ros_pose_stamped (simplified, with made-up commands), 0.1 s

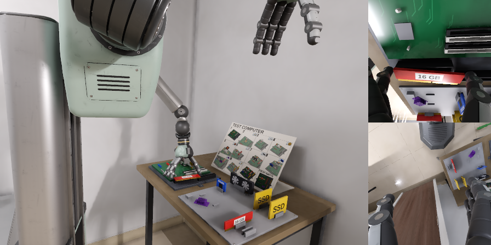R 385 -142 574, 0 0 -100, 0 100 0, 126, tips 0 -75 145, 23 74 147, 0 74 147, -23 74 147. L 329 436 38, 6 -28 -96, 97 23 0, 126, tips 0 76 145, 23 -103 129, 0 -74 146, -23 -102 129. Base. Camera 91 -561 482, 21 96 -18, 98 -20 5
right_pose: {position: {x: 0.3855, y: -0.1424, z: 0.5740}, orientation: {x: 0.000, y: -1.000, z: 0.001, w: 0.001}}
right_gripper: {position: 0.1261}
right_thumb: {thumb_x: 0.0000, thumb_y: -0.0753, thumb_z: 0.1451}
right_index: {index_x: 0.0230, index_y: 0.0736, index_z: 0.1467}
right_middle: {middle_x: 0.0000, middle_y: 0.0736, middle_z: 0.1467}
right_ring: {ring_x: -0.0230, ring_y: 0.0736, ring_z: 0.1467}
left_pose: {position: {x: 0.3286, y: 0.4359, z: 0.0377}, orientation: {x: 0.615, y: 0.775, z: -0.092, w: 0.115}}
left_gripper: {position: 0.1261}
left_thumb: {thumb_x: 0.0000, thumb_y: 0.0761, thumb_z: 0.1447}
left_index: {index_x: 0.0230, index_y: -0.1027, index_z: 0.1292}
left_middle: {middle_x: 0.0000, middle_y: -0.0740, middle_z: 0.1464}
left_ring: {ring_x: -0.0230, ring_y: -0.1024, ring_z: 0.1291}
base: {forward: 0.0000, left: 0.0000, turn_left: 0.000}

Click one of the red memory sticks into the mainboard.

right_pose: {position: {x: 0.3853, y: -0.1425, z: 0.5740}, orientation: {x: 0.000, y: -1.000, z: 0.000, w: 0.001}}
left_pose: {position: {x: 0.3289, y: 0.4361, z: 0.0336}, orientation: {x: 0.615, y: 0.775, z: -0.089, w: 0.115}}
left_gripper: {position: 0.1162}
left_thumb: {thumb_x: 0.0000, thumb_y: 0.0711, thumb_z: 0.1447}
left_index: {index_x: 0.0230, index_y: -0.1024, index_z: 0.1293}
left_middle: {middle_x: 0.0000, middle_y: -0.0690, middle_z: 0.1464}
left_ring: {ring_x: -0.0230, ring_y: -0.1025, ring_z: 0.1293}
